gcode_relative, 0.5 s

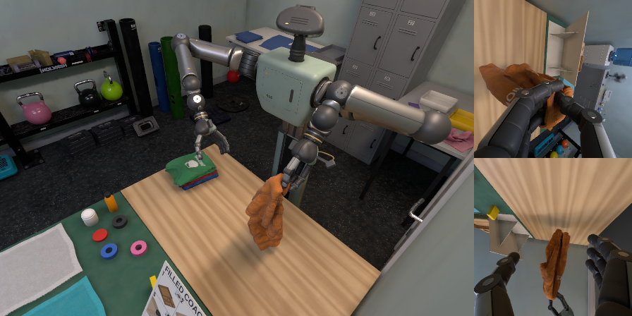R 473 -69 1080, 23 71 -67, -97 11 -22, 110, tips 0 -65 145, 23 63 146, 0 63 147, -23 63 146. L 517 327 1225, 70 4 -71, 71 -3 70, 0, tips 0 10 145, 23 7 143, 0 -7 149, -23 1 144. Base. Camera 1040 601 1824, -55 -51 -66, -70 71 3

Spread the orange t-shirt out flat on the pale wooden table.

T1 G91 G1 X0.3 Y-4.6 Z20.9 A1.7 B-0.1 C-0.1 S110.7
T2 G91 G1 X4.5 Y-51.1 Z45.6 A-2.6 B-5.1 C-0.7 S0.0
